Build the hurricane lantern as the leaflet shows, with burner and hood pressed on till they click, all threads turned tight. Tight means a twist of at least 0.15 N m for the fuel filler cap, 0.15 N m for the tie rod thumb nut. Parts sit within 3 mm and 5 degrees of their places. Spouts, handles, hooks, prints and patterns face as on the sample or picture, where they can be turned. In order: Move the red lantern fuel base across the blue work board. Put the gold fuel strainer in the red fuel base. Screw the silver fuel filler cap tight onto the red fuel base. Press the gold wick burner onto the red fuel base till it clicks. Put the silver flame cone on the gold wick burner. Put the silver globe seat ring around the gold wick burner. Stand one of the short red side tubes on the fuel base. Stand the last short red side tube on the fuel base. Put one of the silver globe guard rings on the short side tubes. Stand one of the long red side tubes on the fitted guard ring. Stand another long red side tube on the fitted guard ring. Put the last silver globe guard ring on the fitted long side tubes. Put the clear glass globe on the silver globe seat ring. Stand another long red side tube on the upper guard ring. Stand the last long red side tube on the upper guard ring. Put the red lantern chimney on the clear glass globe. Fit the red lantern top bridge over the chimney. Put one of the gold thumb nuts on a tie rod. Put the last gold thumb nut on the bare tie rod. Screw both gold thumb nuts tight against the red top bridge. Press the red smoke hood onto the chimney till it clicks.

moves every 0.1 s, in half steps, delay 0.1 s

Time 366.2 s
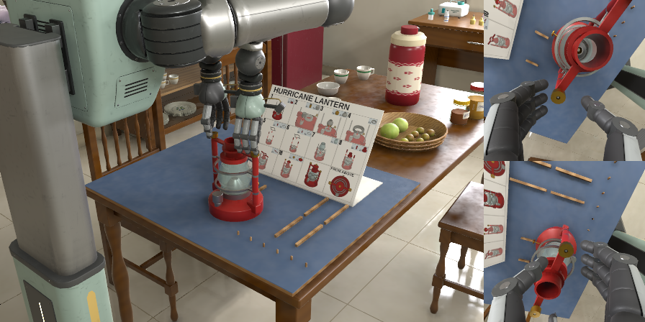C526 R506653589500600501465501406050t500465645i523533647m500533647r477533647e546551535 L480652618501600500467501406051t500535645i523467646m500467646r477467646e426532639

R498482498 L498482498
R498488498 L498488500
hold
hold
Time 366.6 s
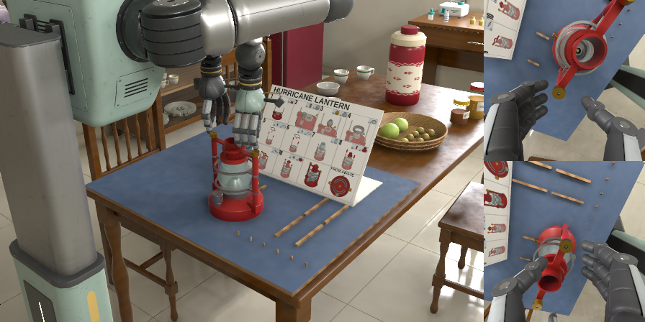C526 R506649589500600501465501406050t500465645i523533647m500533647r477533647e547549535 L480648618501600500467501406051t500535645i523467646m500467646r477467646e425530638

L498498498
R498498498500494500500t500502500i500497500m500498500r500498500 L498498498500494500500t500498500i500502500m500502500r500501500
R496498496500462500500t500501500i500499500m500499500r500499500 L502498502500464500500t500495500i500504500m500505500r500504500
R496498492500428500500t500510498i500495499m500495499r500495499 L504498506500430500500t500490498i500505499m500505499
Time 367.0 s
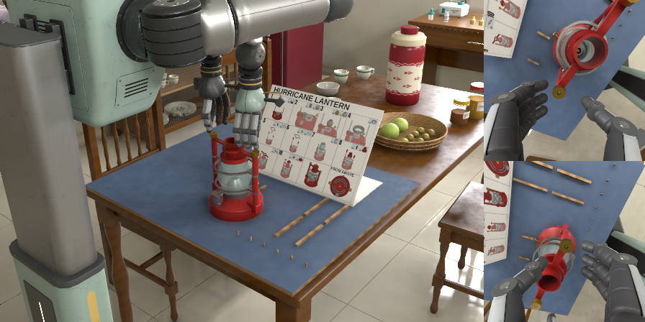C526 R506649589500600501476501403049t500466645i523531647m500532647r477532647e547548535 L480648619501600500478500402048t500534645i523469646m500468647r477468646e425531639

R496500492500414500500t500502500i500498500m500498500r500498500e496480504 L504500506500414500500t500499500i500501500m500501500r500501500
R496500492500412500500t500503500i500498500m500498500r500498500 L502500508500410500500t500499500i500501500m500501500r500502500
R496500492500412500500t500512497i500493499m500493499r500493499 L502500508502414500500t500490498i500506499m500506499r500506499
R498500492500412500500t500500501i500499500m500498500r500499500 L502502508502414500500t500500501i500501500m500501500r500501500e496520508
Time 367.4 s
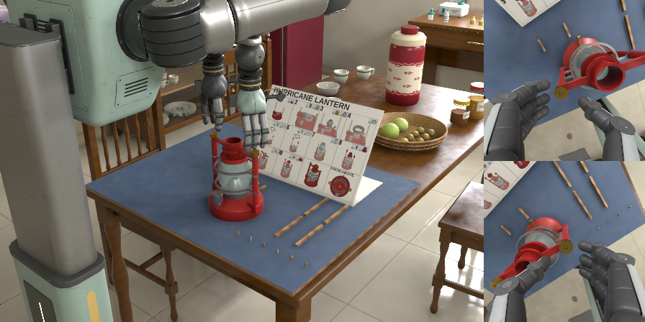C526 R506650587500600501541501409039t500472645i523528647m500529646r477528646e546544535 L481649620500600500543500410039t500528644i523472646m500472646r477471646e423536642

R500500490500412500500t500498500 L500502508500410498500t500502501e496520506
R502502490500418500500 L498502506500418498500m500498501r500499501e490522510
R500500494500448500500t500497500 L498500504500448500500
Rm500501500
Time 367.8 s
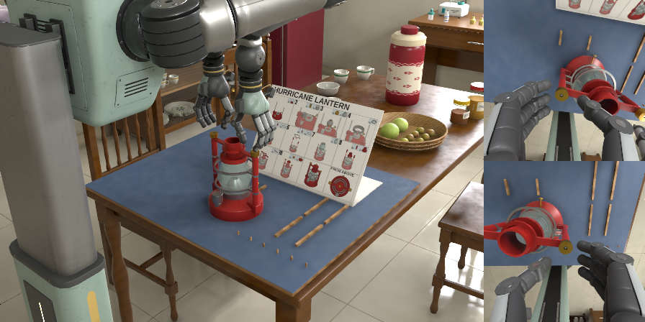C526 R506650586500600500582500443039t500471645i523528647m500528647r477528646e545542535 L481649622501600500583499444040t500529645i523472646m500472646r477471647e421539643

R498500498500498500500
R500500498
hold
R498500498 L498502498
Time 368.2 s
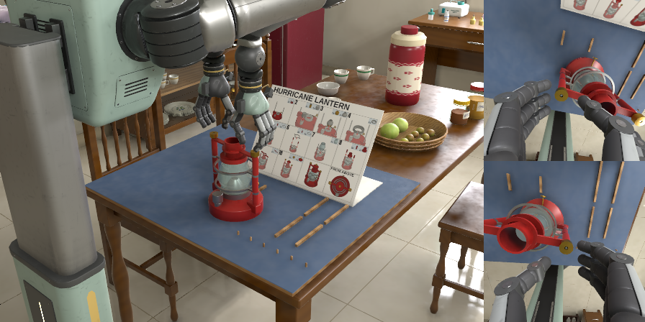C526 R506650586500600500584501446041t500470645i523528647m500528647r477528646e545541535 L481649622501600500585500447041t500530645i523472646m500471647r477472647e421540643

R498514498 L498516498
R498530498 L498530498
R498534498 L498532500
R498528498502500500500 L498528498
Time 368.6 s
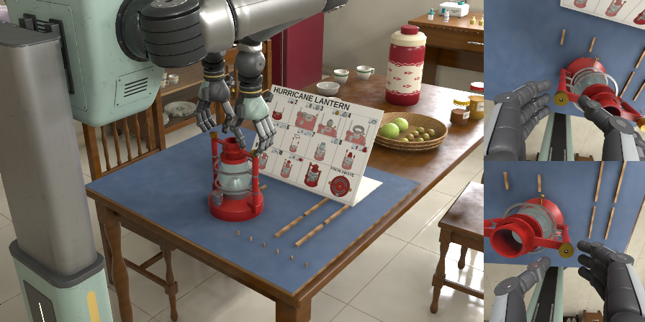C526 R506655586500600500584500445041t500470645i523528647m500528647r477528646e545544536 L481654622500600500585500447041t500530645i523472646m500471647r477472647e422542643

R498514498 L498514498
R498502498
L498498498
hold
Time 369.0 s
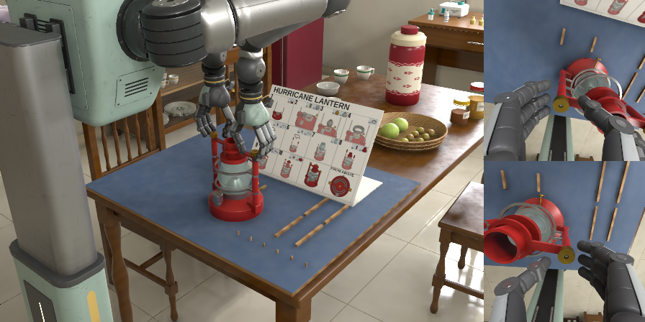C526 R506658586500600501584501445041t500470645i523528647m500528647r477528646e545546536 L481657622501600500585500447041t500530645i523472646m500471647r477472647e423545643

Rt500510500i500492500m500491500r500491500
Rt500520500i500488501m500488501r500488501
Ri500487501m500488501r500488501
Ri500486500m500487500r500487500
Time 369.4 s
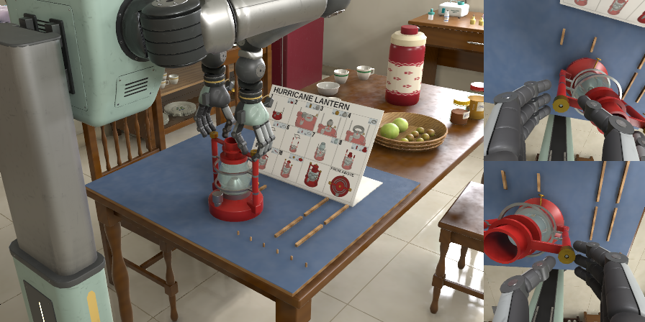C526 R506658586500600501584501445022t500481645i523520648m500521647r477520647e545546536 L481657622501600500585500447041t500530645i523472646m500471647r477472647e423545643

Rt500507500i500490499m500486499r500489499
Rt500510498i500485496m500485498
Rt500515497i500483495m500484497
Rt500520494
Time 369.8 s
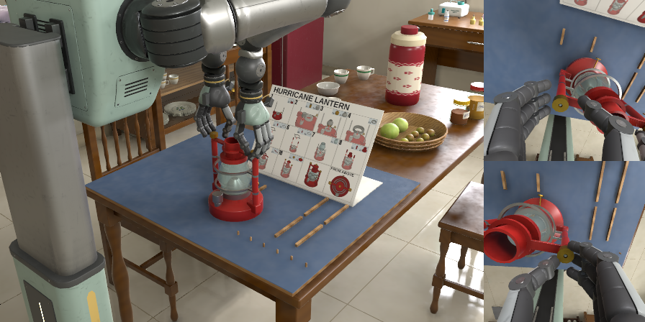C526 R506657586500600501584501445015t500485647i523514649m500517650r477509647e545546536 L482657622501600500585500447041t500530645i523472646m500471647r477472647e423545643

Rt500524491i499485495
Rt500527487i499485495
Rt500529483
hold
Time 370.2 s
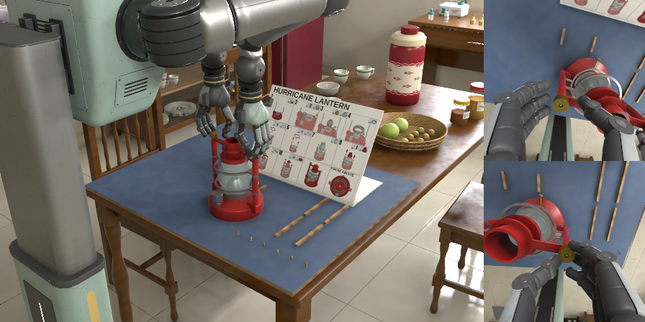C526 R506657586500600501584501445014t500488647i523515650m500519651r477508646e545546536 L481657622501600500585500447041t500530645i523472646m500471647r477472647e423545643

hold
Lt500490500i500510501m500509500r500509500
Lt500480500i500511502m500512501r500512501
Li500512501m500512501r500513501
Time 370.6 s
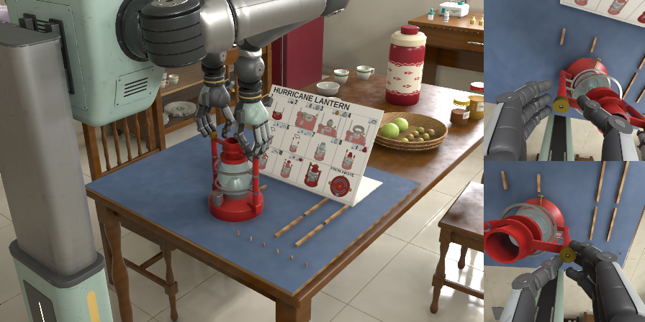C526 R506657586500600501584500445013t500489646i523516650m500520651r477508646e545546537 L481657622501600500585500447033t500526645i523476647m500475647r477476647e423545643

Li500514499m500514499r500514499
Lm500514499r500515498
Lt500491498m500515498r500517496
Lt500487497m500516497r500516496
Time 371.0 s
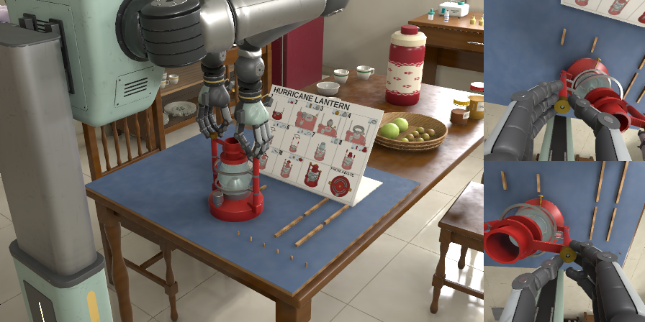C526 R506657586500600501584500445013t500490646i523516650m500520651r477508646e545546537 L481657623500600500585500447012t500515647i523491647m500485649r477486649e423544643

Lt500482494
Lt500479491
Lt500476488
hold
hold
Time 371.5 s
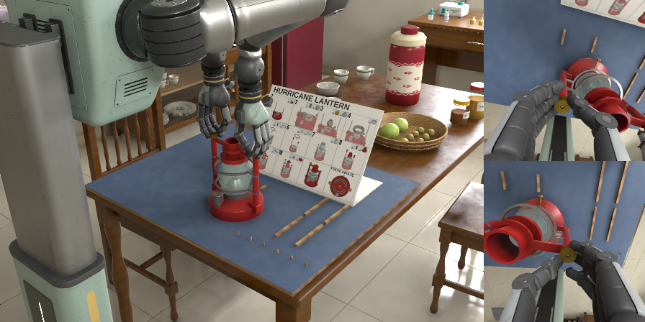C526 R506657586500600501584500445013t500490646i523516650m500520651r477508646e545546537 L481656623500600500585500447009t500512646i523492646m500485650r477484650e423544643

R498502500500522502500 L500500494500522500500
R498502502500546502500 L500500492500546498500
R498502502500554502500 L500500492500554498500t500497498
R498502500500550502500t500500498 L498500492500552500500t500496497
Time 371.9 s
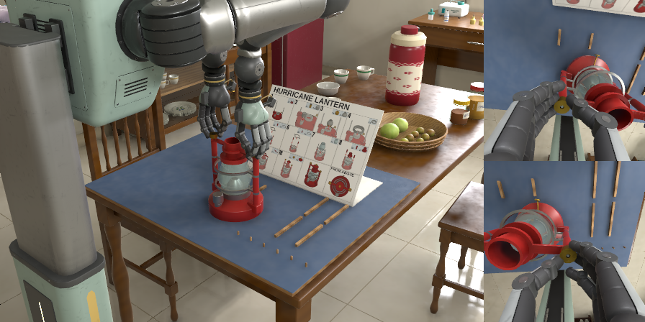C526 R506657587500600501570500428014t500490645i523515650m500522652r477508646e545548537 L482657622501600501572500430009t500511646i523492646m500484651r477484650e424543642

R498502498500532502500i500485495m500479494 L498500492500534500500t500494495
R496502500502514502500i500488496 Lt500488493r501512495
Rt500506497i499493497 L496500492498506498500t500483492m499512496r501511496
Rt500511496i499496498 Lt500479491m499512496r501511496
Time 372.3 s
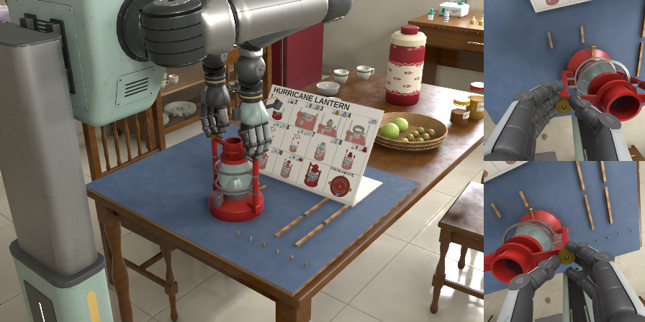C526 R507657586500600500555500416017t500485646i523510649m500520651r477508646e546549536 L482657622500600501558501418011t500515645i523492646m500487650r477487649e425542642

Rt500515495i499497499
hold
R496500502500506500500 L496500494500506500500
R496500504500526500500 L496500492500528500500
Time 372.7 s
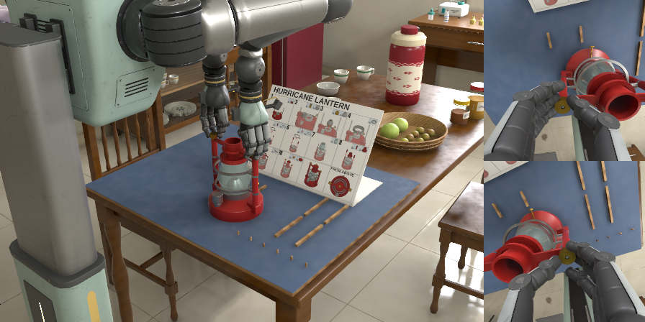C526 R506657587500600501555501416016t500487645i523512649m500521652r477508646e546549536 L482657622501600501557500418009t500512645i523492646m500485651r477485650e425542642

R498502506502544500500t500504499 L496500490498546498500
R498502504502534500500t500507498 L494500492498536498500
Rt500510497i501497499
Rt500514495i501497499
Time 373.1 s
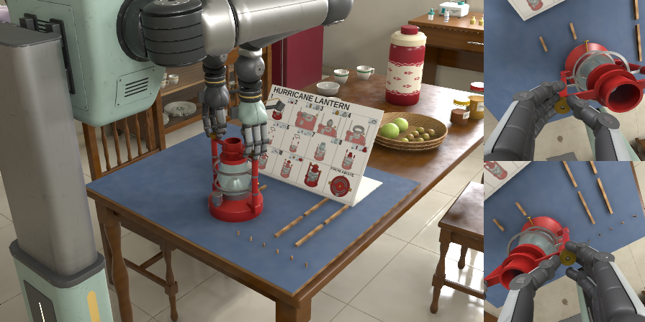C526 R506657587500600500536500407019t500486646i523510649m500523652r477508646e546551536 L482657621501600501538500408009t500512645i523492646m500485651r477485650e425540641

Rt500517494i501495499
R496500502502506502500t500519492i501493498m499478494 L494500496500508500500
R496500502502526502500 L494500494500530500500
R498502504500544500500 L492500492498548500500
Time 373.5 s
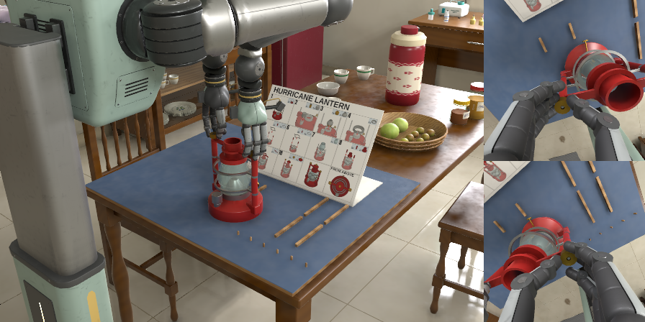C526 R506657587500600500533501406018t500489646i523507648m500524652r477508646e546551536 L482657621501600501537501407009t500512645i523492646m500485651r477485650e426540641

R498502504500534500500 L492500494498536500500t500495500
Lt500494499m500510496r500515495
Rt500500498 L496498498t500495500m500503499
Rt500500498i500501500 Lt500493498m499502500
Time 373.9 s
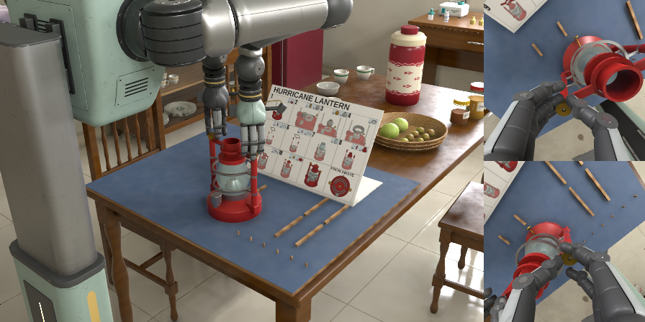C526 R506657588500600500513500401018t500490646i523502647m500526653r477508646e546552536 L482657621500600501515500401001t500511646i523492646m500492649r477485650e426539640

R498500498502506500500t500501497 L496498496500504500500t500492497m499503500r499514495
R500500502502526500500t500505497i500504502m500478494 L496500496500526500500t500491496m499504500r499515495
R500500504502544500500t500509496i500506503e500506500 L496500494500544500500e510484490
R498500504502534500500t500512496i500508503 L494498496500534500500
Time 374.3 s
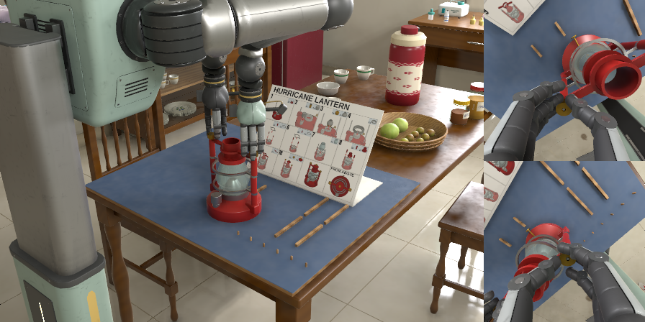C526 R506657588500600500500500400019t500487645i523499645m500523652r477508646e546553536 L482657620501600500502500400000t500510646i523492646m500492650r477485650e427537639

L494500496t500500499m500505499
Rt500504500 Lt500500498m500507498
R498500500500502500500t500505500i500508503 Lt500499498m500509498
Rt500507500 Lt500497497m499508498
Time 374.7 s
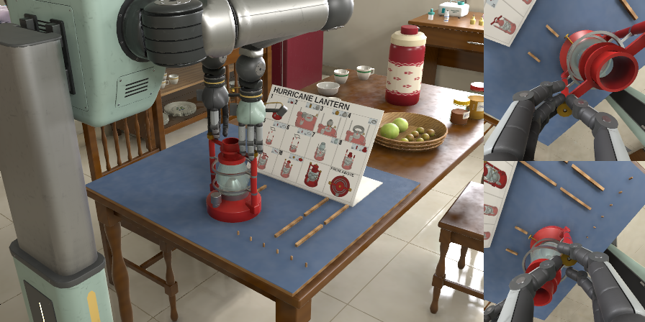C526 R506657588500600501490500400019t500488645i523499645m500524653r477508646e546553536 L482657620501600501492501400000t500511645i523492646m500495649r477486650e428536639

R498500498t500511498 Lt500494497m499505498
Rt500513497i500507503 Lt500491497m500507497
R498500498502502500500t500515494 L498498496500502500500
R498500498500520500500 L498498494500520500500
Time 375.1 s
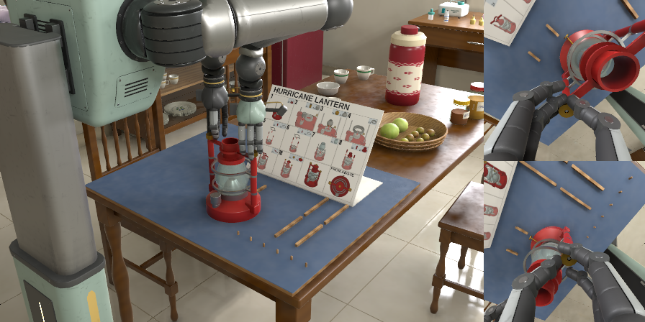C526 R506657589500600501490500401018t500489647i523500645m500525653r477508646e546553536 L481657620500600501492501400000t500512645i523492646m500498649r477487650e428536639

R500502498500540500500 L496498494500540500500
R500502498500534500500 L494498494500532500500t500498500
L494498496500514500500
Rt500501497
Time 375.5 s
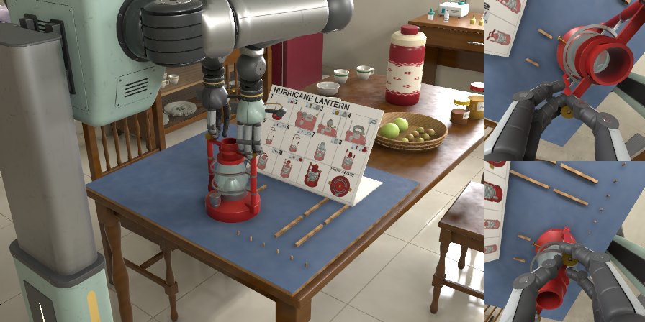C526 R507657589499600500470500405018t500490647i523504647m500526653r477508646e546555536 L481657620501600501471501404000t500512645i523492646m500498649r477491648e428534638

Rt500501495
Rt500503493 Lr500508496
Rt500506494m500482495 Lm500499497r500500498
Rt500504499m500494499 Lt500501499i500497500m500490497r500496498
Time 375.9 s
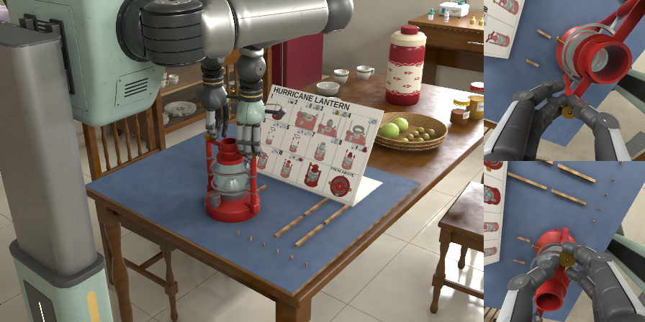C526 R507658588499600500469500405019t500485644i523506648m500521652r477508646e546555535 L481657620501600501470501404000t500512646i523492646m500498649r477492648e428534638

Rt500502502m500502500 Lt500504499i500493500m500488498r500492498
Rt500501502m500503500r500501500 Lt500508499i500490500m500486499r500488498
R498498500i500501500r500502500 Lt500512500i500489500m500487500r500488500
Rt500500501i500502500m500501500 Lt500516500i500488500m500487500r500489501
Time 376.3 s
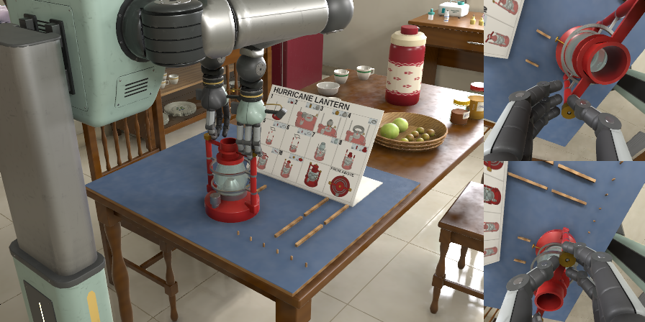C526 R507658589499600500469500405022t500484646i523506648m500524653r477508646e546555535 L481657619501600501471501404010t500515644i523487646m500487646r477485646e428534638

Rt500498500i500503500m500502500r500503500 Lt500513500i500488500m500488500r500490501
Rt500495500i500507500m500503498r500506500 Lt500512500i500488500m500488500r500490500
Rt500493499i500512499m500500496r500509500 Lt500508500i500491500m500491500r500492500
Rt500491499i500513499m500500496r500511500
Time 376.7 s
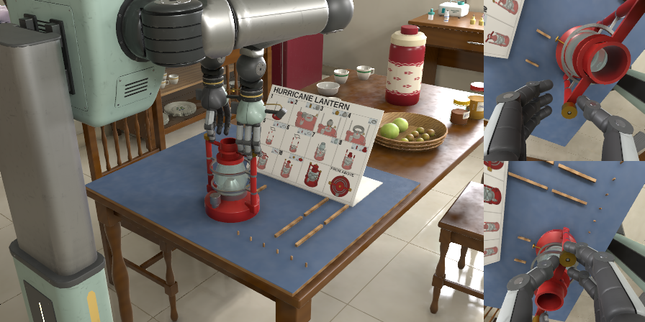C526 R507657589499600500469500405027t500482646i523510647m500526651r477513646e546555535 L481657619501600501471501404042t500531645i523471646m500471646r477471646e428535638

Rt500490499i500513499m500501496r500512500
Rt500490499i500512500m500504498r500512500
Rt500489500i500512500m500507499r500512500
Rt500491500i500509500m500507500r500509500
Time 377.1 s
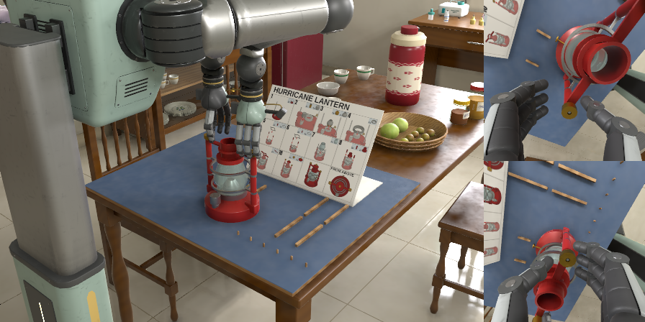C526 R507658589499600500469500405038t500471645i523526647m500527647r477526646e546555535 L481657619501600501471501404049t500534645i523467646m500467646r477468646e428535638

Rt500495500r500505500
Rt500498500
hold
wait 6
R498492498 L498492498
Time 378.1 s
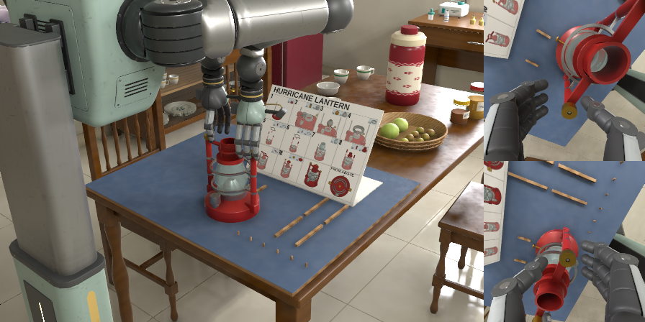C526 R507658589499600500469500405050t500465645i523533647m500533647r477533646e546555535 L481657619501600501471501404049t500534645i523467646m500467646r477468646e428535638

R498484498 L498484498
R498480498 L498480498
R498480498 L498478498
R498480498 L498478500
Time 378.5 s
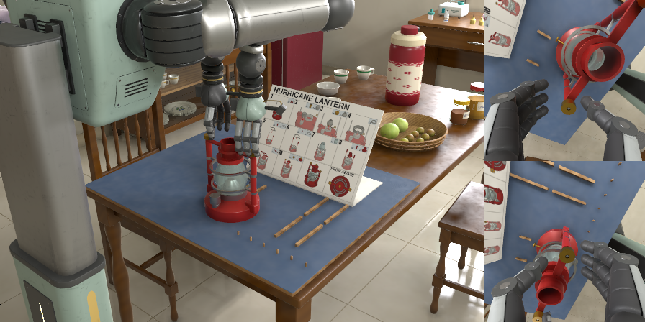C526 R507654589499600501469500405050t500465645i523533647m500533647r477533646e547553535 L481654619501600501471501404049t500534645i523467646m500467646r477468646e428533638

R498480498 L498480500
R498480500 L498480498
R498480500 L498480498
R498486498 L498486498
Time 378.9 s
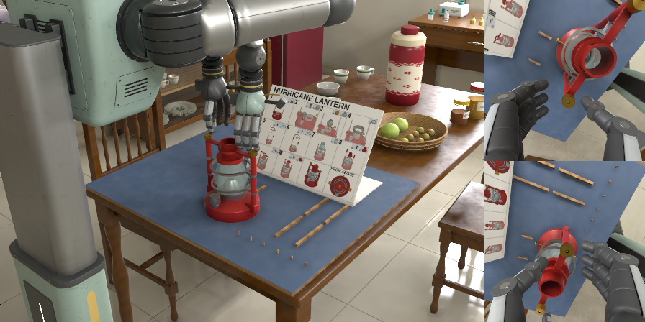C526 R507650589499600501469500405050t500465645i523533647m500533647r477533646e547551534 L481649619501600501471501404049t500534645i523467646m500467646r477468646e426530638

hold
hold
R498500498500490500500t500501500i500499500m500498500r500499500e496492504 L486506498t500499500i500501500m500501500r500501500
R496502498500478500500t500504500i500496500m500495500r500496500e492478508 L474512495t500496500i500504500m500504500r500504500
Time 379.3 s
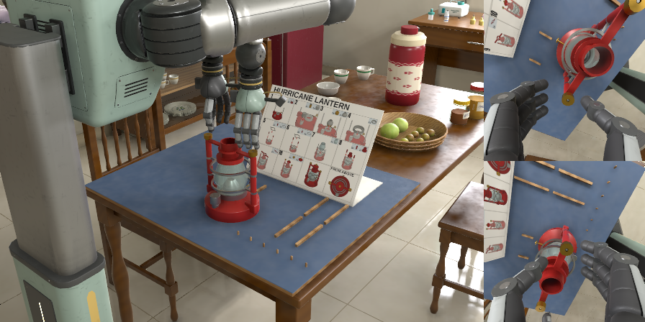C526 R507649589499600501472500404050t500465645i523533647m500533647r477533646e547549534 L480649619501600501471501404049t500534645i523467646m500467646r477468646e425529638

R494502498500472500500t500509498i500496499m500495499 L470512495t500495500i500505500m500505500
R492500496500468500500t500501500i500499500m500498500r500499500 L474508495i500505500m500505500r500504500
R494504494500468500500t500502500i500499500m500498500r500499500 L484506498t500496499i500502500m500502500r500502500
R496504496500470500500t500499500m500499500r500499500 Lt500487497i500506499m500506499r500506499
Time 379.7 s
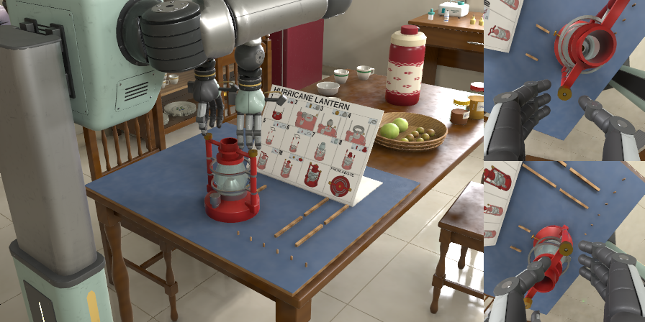C526 R506650588499600500492500400042t500470645i523530646m500529647r477530646e546547535 L475651618501600501471501404041t500530645i523472646m500472646r477472646e423530639

R496504498500470500500i500499500 Lt500499500i500500501m500500501r500499500
R494504496502470500500r500499500 Lt500494499i500504500m500504500r500504500
R494502496502470500500 L498498498t500504502i500499501m500498501r500499501
R496502496500470500500 Li500499500m500499500
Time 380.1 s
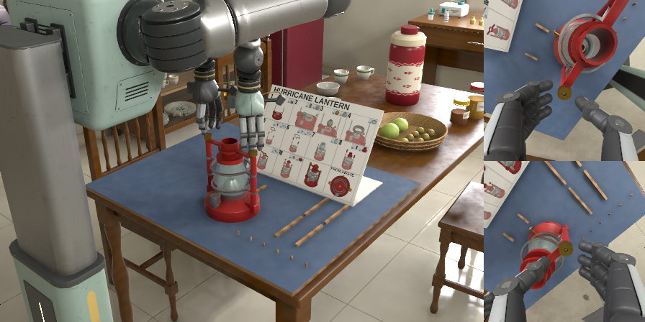C526 R505651588499600501518501402041t500469645i523529646m500528647r477529646e546546536 L475651619501600501471501404032t500525644i523475647m500475647r477475646e422531640

R494502496500472500500 Lt500504501
R494502496500478500500
R496500498500488500500
hold
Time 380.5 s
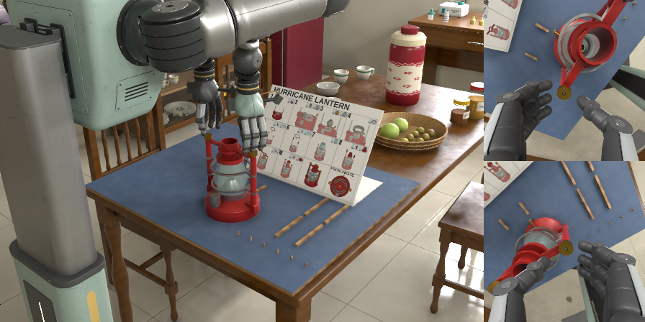C526 R504652588499600501534501406041t500469645i523529646m500528647r477529646e545546536 L475651619501600501471501404037t500528645i523473647m500473647r477474647e422530640

hold
hold
R498512498 L498510498
R498522498 L498522498
R498526498e496510510 L498526498
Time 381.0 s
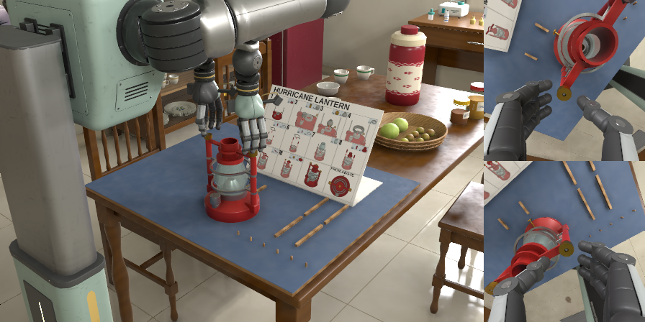C526 R504654587499600501534501406041t500469645i523529646m500528647r477529646e545547536 L475653618501600501471501404038t500528645i523473647m500473647r477474647e423531640

R500520500e494508510 L498520500
R498512500 L498510500
hold
hold
